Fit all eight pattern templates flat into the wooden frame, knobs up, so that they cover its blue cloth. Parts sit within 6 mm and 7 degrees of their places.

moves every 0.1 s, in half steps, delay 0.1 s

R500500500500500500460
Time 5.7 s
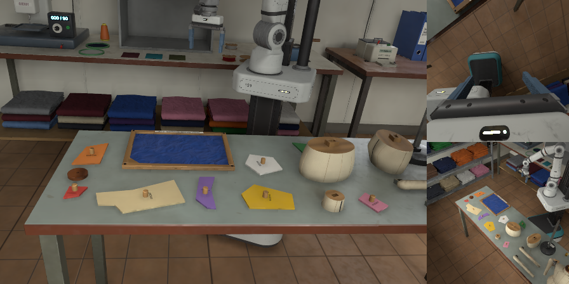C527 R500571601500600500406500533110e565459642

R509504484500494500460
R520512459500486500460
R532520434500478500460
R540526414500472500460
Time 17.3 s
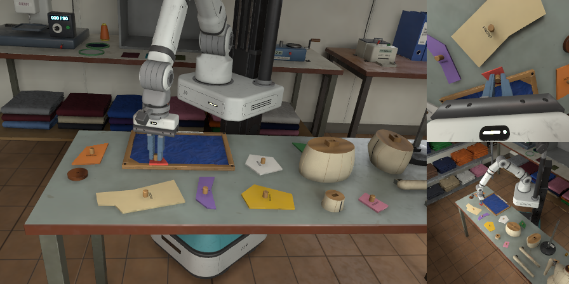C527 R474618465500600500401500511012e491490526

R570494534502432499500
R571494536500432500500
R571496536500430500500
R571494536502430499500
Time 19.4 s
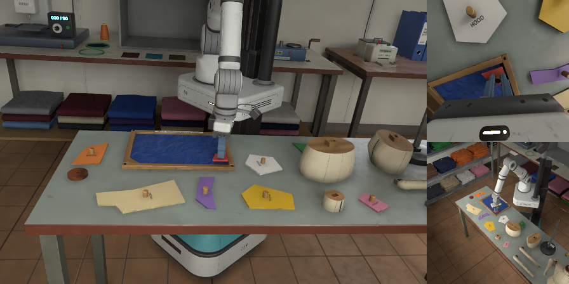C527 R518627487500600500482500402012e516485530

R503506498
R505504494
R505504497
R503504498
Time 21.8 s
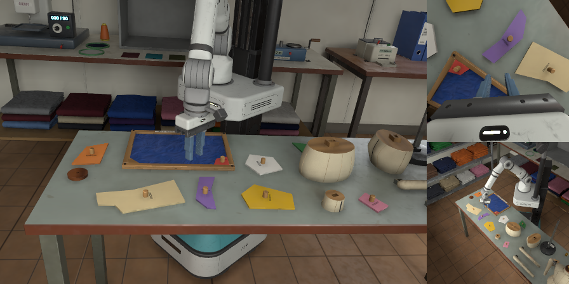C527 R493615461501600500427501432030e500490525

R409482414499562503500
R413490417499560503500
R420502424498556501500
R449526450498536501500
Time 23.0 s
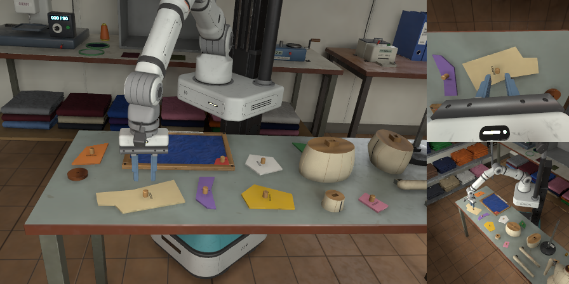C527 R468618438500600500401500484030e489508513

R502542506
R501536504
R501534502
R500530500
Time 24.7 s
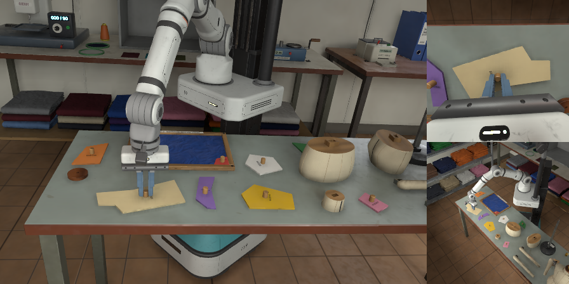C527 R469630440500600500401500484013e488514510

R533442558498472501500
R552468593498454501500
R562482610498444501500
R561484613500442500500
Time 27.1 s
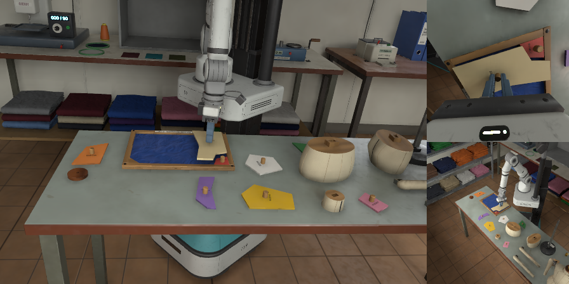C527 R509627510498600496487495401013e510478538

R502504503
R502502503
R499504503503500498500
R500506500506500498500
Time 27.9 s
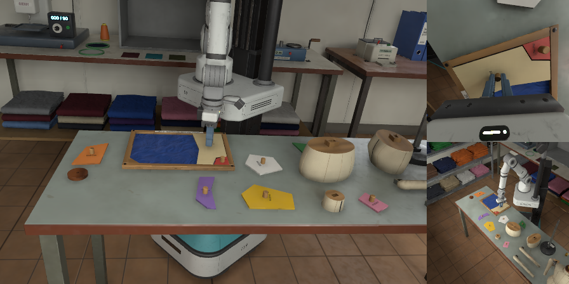C527 R509629511500600500487500401013e510480535

hold
hold
hold
R500500500
R500500500500500500517
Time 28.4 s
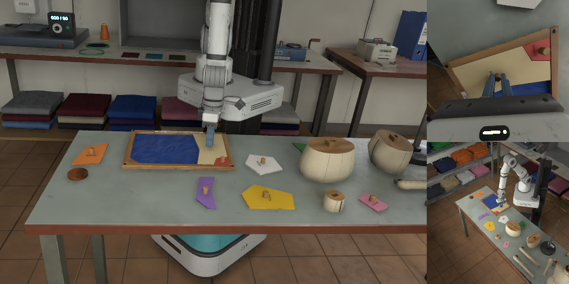C527 R510629511500600500487500401013e510480535

hold
hold
hold
hold
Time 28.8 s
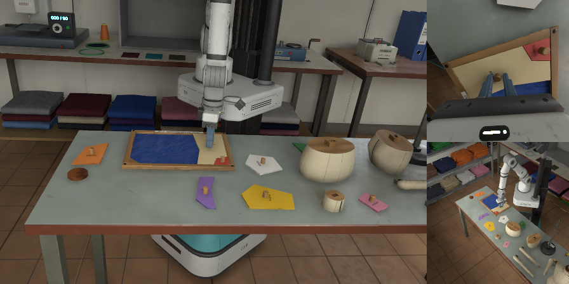C527 R510629511500600500487500401027e510480535

hold
hold
hold
R504470499500502500500
R518444497500508500500
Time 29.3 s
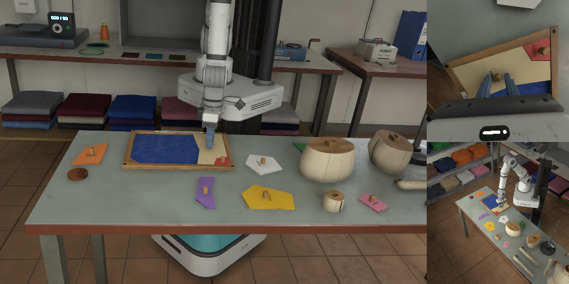C527 R510629511500600500486500401030e510480535

R555448491500526500500
R591468481500544500500
R611480474500552500500
R616482478500554500500
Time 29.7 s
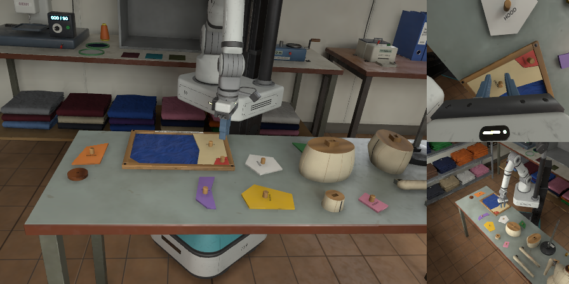C527 R524619508500600500464500407030e517474543

R618484484500556500500
R619486489500558500500
R618486501501558497500
R617486514501558497500
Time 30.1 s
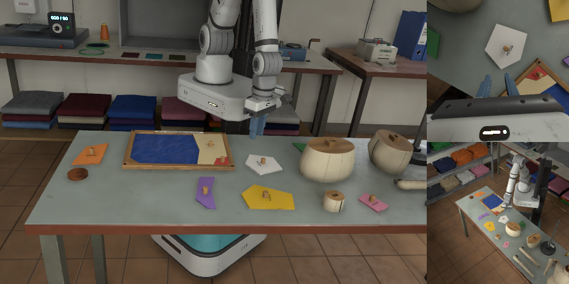C527 R549616505499600500429499430030e531475546

R616486527499558498500
R613486536500558500500
R610486546502556499500
R606490551501554497500
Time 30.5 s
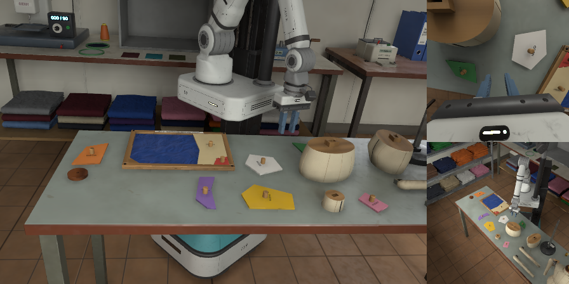C527 R574612511499600500406499466030e543475552

R600498550499552498500
R588510543499546498500
R558530528502530499500
R525544512502514499500
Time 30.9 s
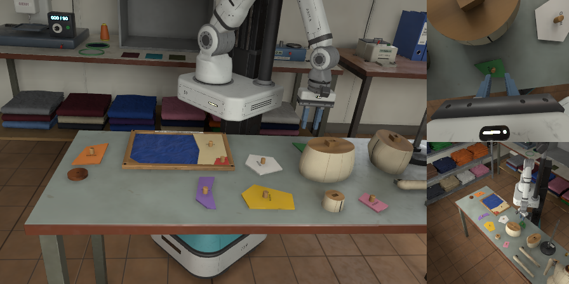C527 R594613521499600499400499500030e553477558

R504532502
R500512500
hold
hold
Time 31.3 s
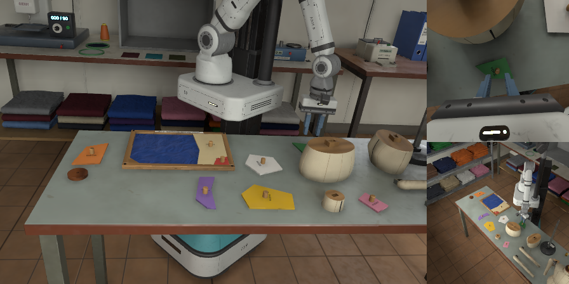C527 R596619522500600500400500504030e558481555

hold
hold
R501518502
R504536502
R504542502
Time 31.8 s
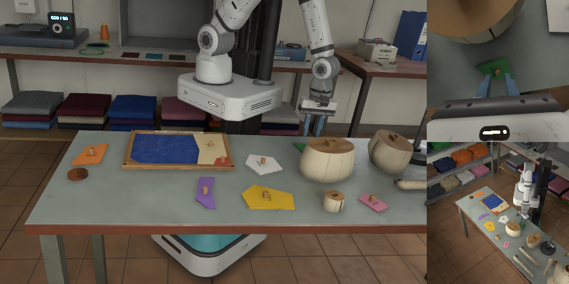C527 R596622522500600500400500504030e560483554

R501536502
R500532500
R500530500
R500518500
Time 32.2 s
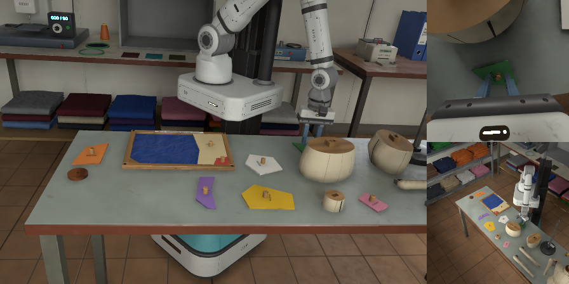C527 R596629522500600500400500504030e563487551

hold
hold
R500500500500500500470
hold
hold
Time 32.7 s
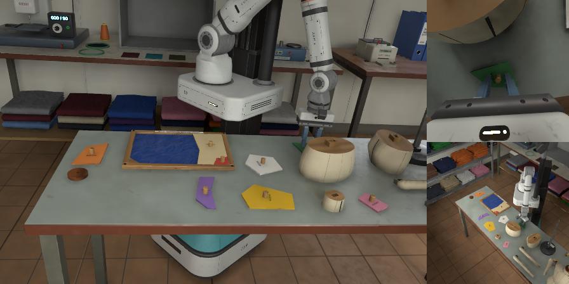C527 R596631522500600500400500504030e565488550

hold
hold
hold
hold
hold
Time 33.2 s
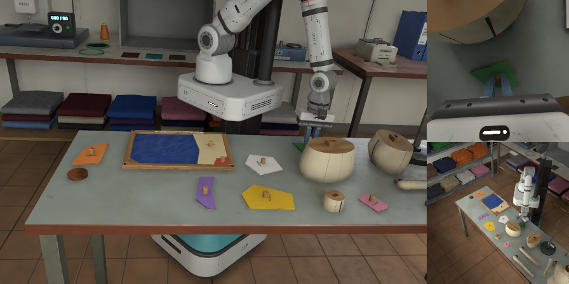C527 R596631522500600500400500504012e565489550

R493468497500498500500
R478442493500492500500
R438448480500476500500
R401474469500462500500
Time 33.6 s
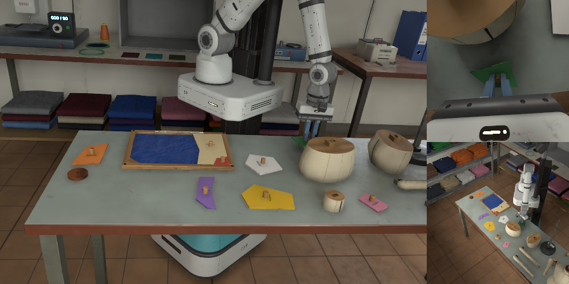C527 R593623521500600500400500499012e560484552

R383488462500456500500
R379490462500456500500
R379492462501454502500
R379492462499454503500
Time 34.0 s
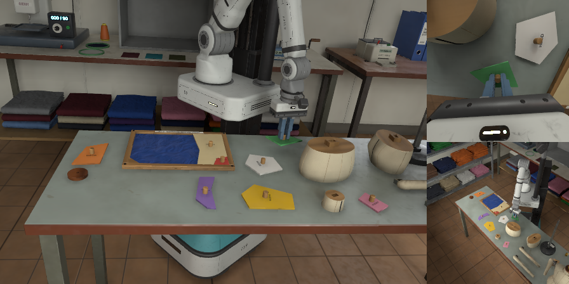C527 R568620513501600500406501467012e546478549

R381492461498454501500
R381492461498454501500
R379494459501454502500
R379494459501454502500
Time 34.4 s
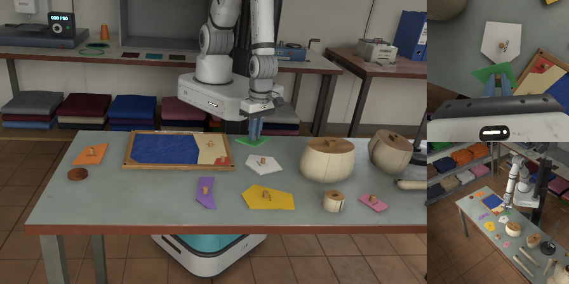C527 R538618504501600500425501434012e526476543

R381492461498454501500
R381492461498454501500
R379492459499454503500
R381496458499454503500
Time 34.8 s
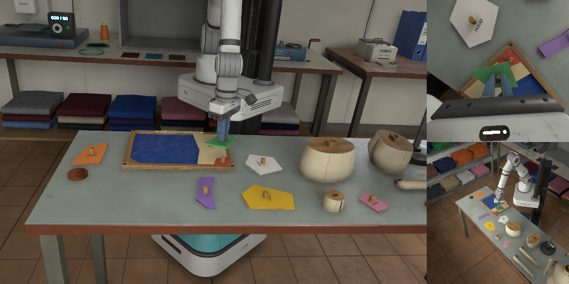C527 R516617497501600500448500414012e515476541

R392504463498460501500
R409516470500466500500
R445534480501478502500
R477544492
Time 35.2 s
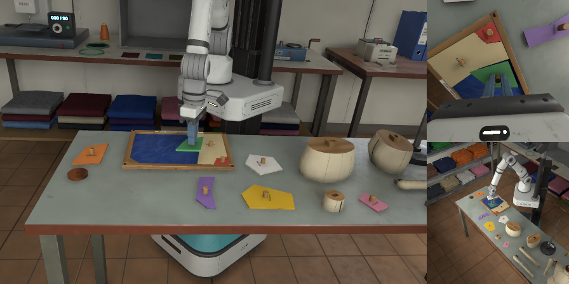C527 R494619490501600500474500404012e502479537

R496532498498498501500
hold
R500500500
hold
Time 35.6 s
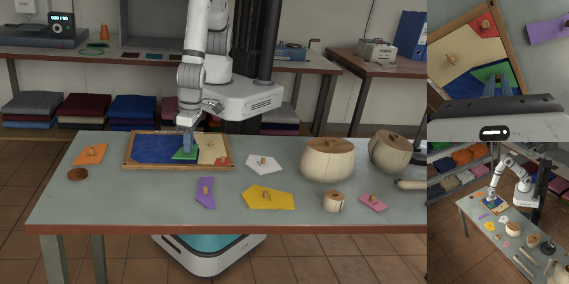C527 R492624489500600500476500403012e500483532

hold
hold
R500510500
R500522500
R500522500
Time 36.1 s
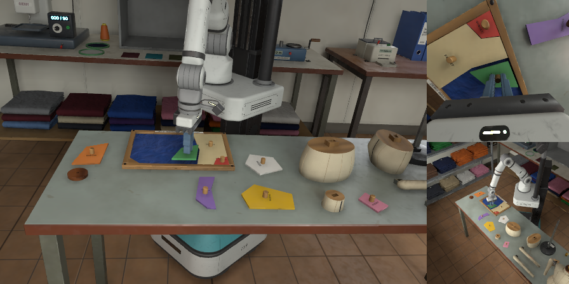C527 R492626489500600500476500403012e500483532

R500514500
R503506498
R507502495
R507502495
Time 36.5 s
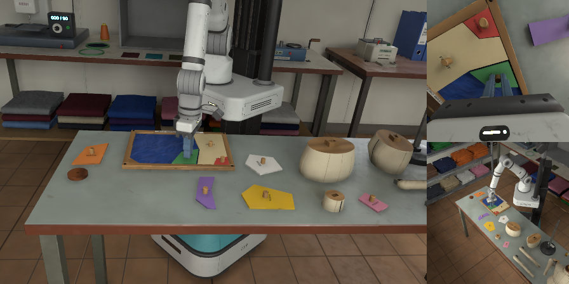C527 R493629489500600500476500403012e500486529

R503504498
hold
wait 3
R500500500500500500518
hold
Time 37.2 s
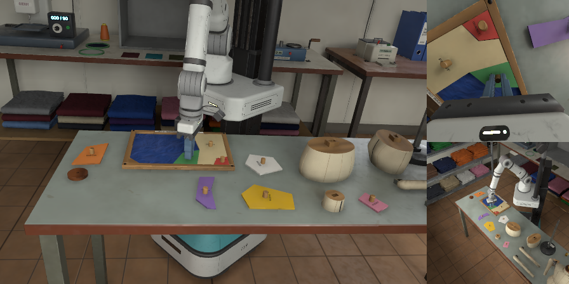C527 R494629489500600500476500403012e500486529

hold
hold
hold
hold
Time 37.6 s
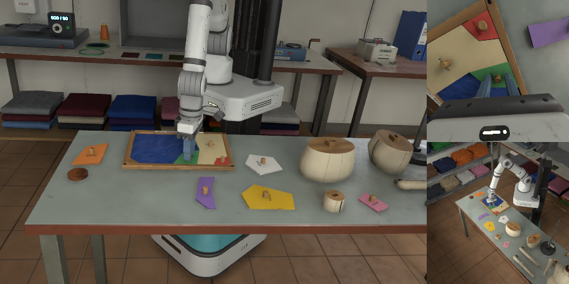C527 R493629488500600500476500403030e500486529

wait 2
R505468497500504500500
R515440487500510500500
R547444463500530500500
R578464437500550500500
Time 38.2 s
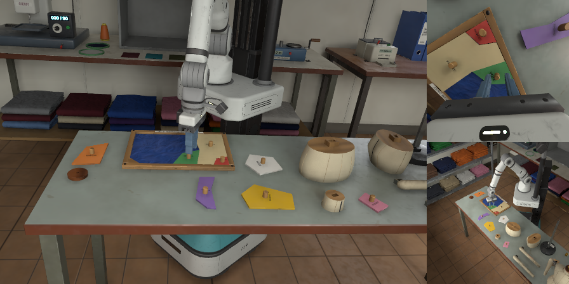C527 R496621486500600500470500405030e502482533

R595476422501558502500
R597478423500560500500
R597480423499560498500
R596482421499562498500
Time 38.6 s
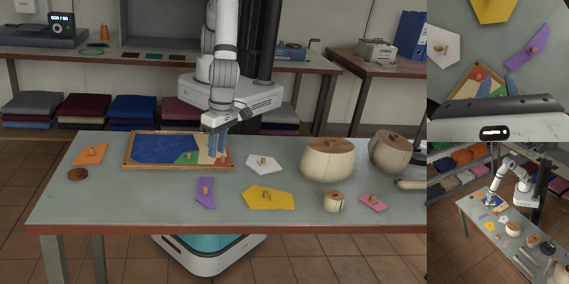C527 R516616470500600500433500426030e513484530

R596482421500562500500
R596482421500560500500
R592490426499558498500
R583502433499552498500
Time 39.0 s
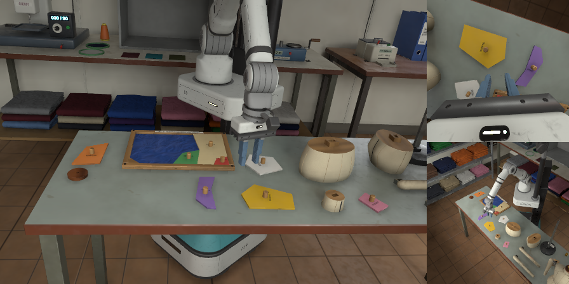C527 R537612453500600500407500463030e523491524

R555526457500534500500
R525544480500516500500
R504532495
R499510498
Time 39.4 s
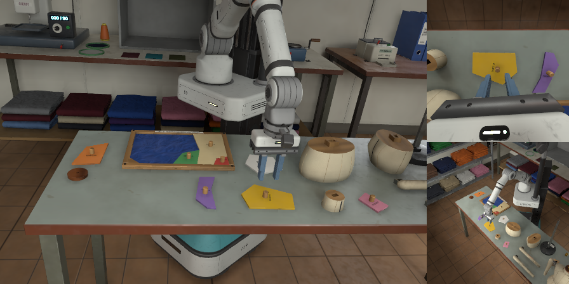C527 R547618445500600501401500484030e530502517

R498500501497500499500
hold
R500500500
hold
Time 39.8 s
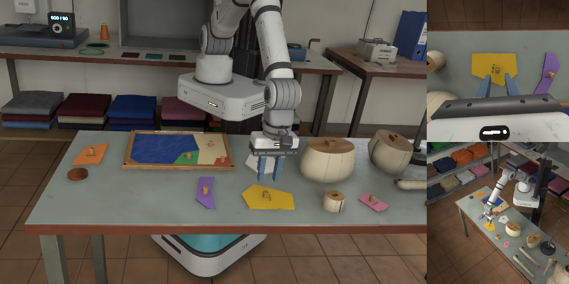C527 R547618445500600500401500484030e530502517

hold
hold
R500500500
hold
hold
R500500500
R499500498
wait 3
R502500503
R505500504
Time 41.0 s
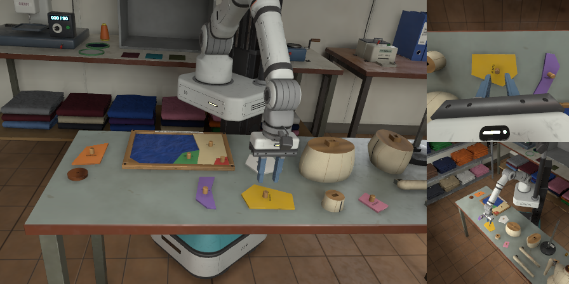C527 R547619445500600500401500484030e530502517

hold
hold
hold
R500518500
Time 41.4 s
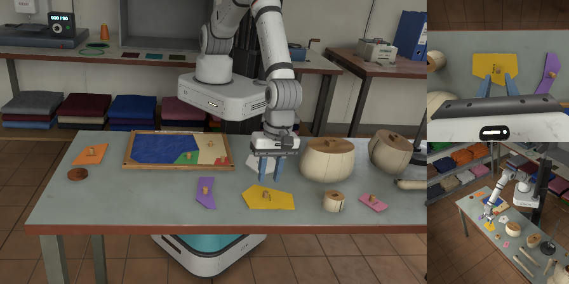C527 R548619445500600500401500484030e531502517

R498536501
R498542501
R498536501
R500534500
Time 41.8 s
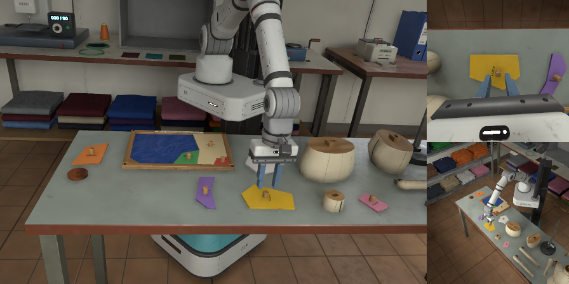C527 R547625445500600500401500484030e531505515

R500530500
R500518500
hold
hold
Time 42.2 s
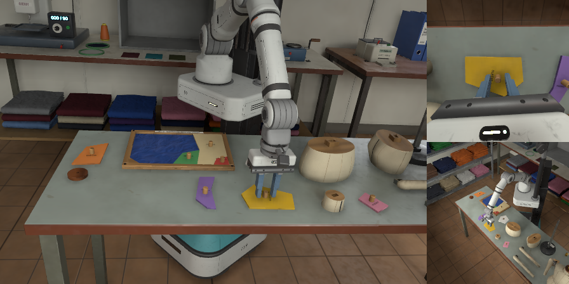C527 R547631445500600500401500484030e532509513

R500500500500500500470
hold
hold
hold
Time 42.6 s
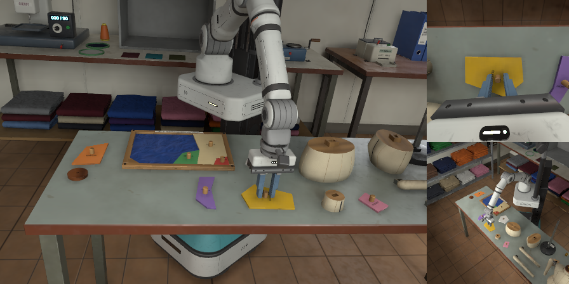C527 R547631445500600500401500484020e532509513

hold
hold
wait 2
R495468506500496500500
R484440516500488500500
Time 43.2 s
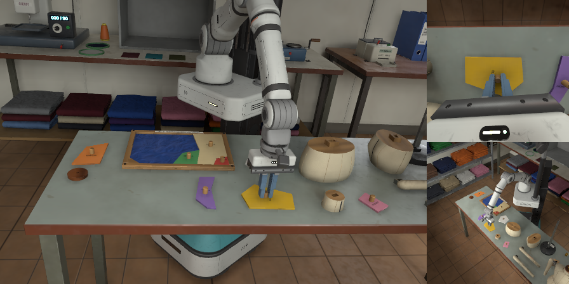C527 R547631445500600500401500484013e532509513

R459446546500466500500
R434472573502446499500
R419486587502436499500
R418488589501434502500
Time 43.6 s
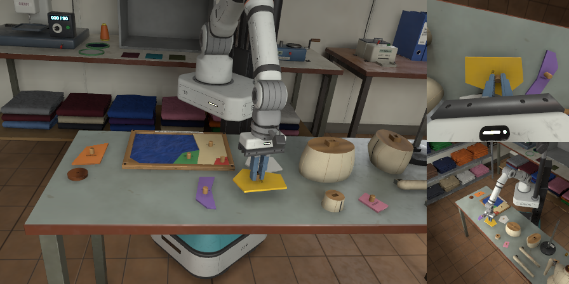C527 R539622454500600500408500461013e526497520

R419490590501432502500
R419490590501432502500
R418490589500434500500
R418490589500434500500
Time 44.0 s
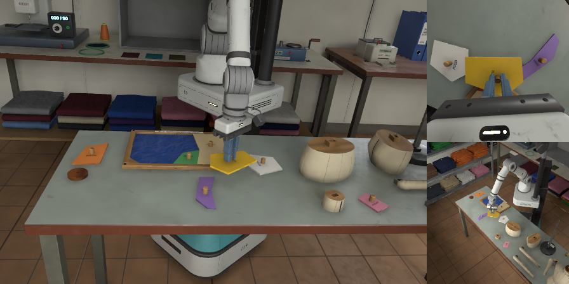C527 R521619474500600499438500422013e517485529

R418492589501432502500
R419492587501432502500
R419490587501432502500
R421492586503434501500
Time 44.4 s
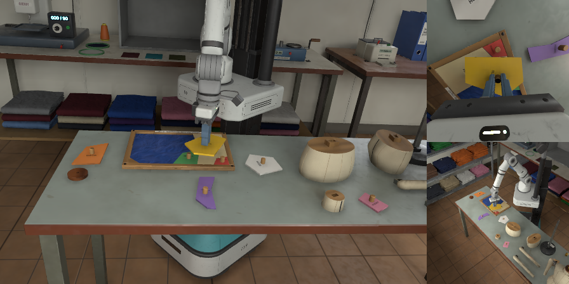C527 R504618493500600499483499401013e507477539

R428502579503440501500
R441516565500450500500
R462534541500468500500
R483544517501486502500
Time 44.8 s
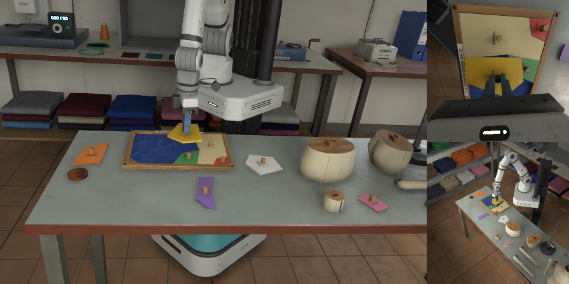C527 R488618510501600500527500404013e497474546

R497530502501496502500
hold
R500498500
hold
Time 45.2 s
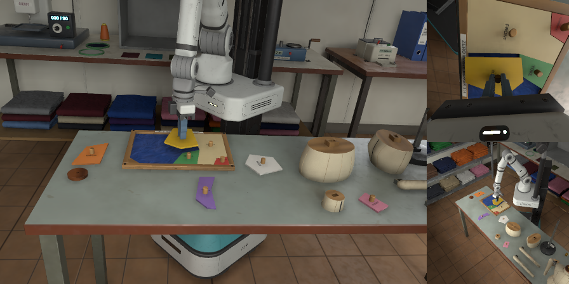C527 R486624512500600500533500406013e495477541

hold
hold
R498512501
R498522501
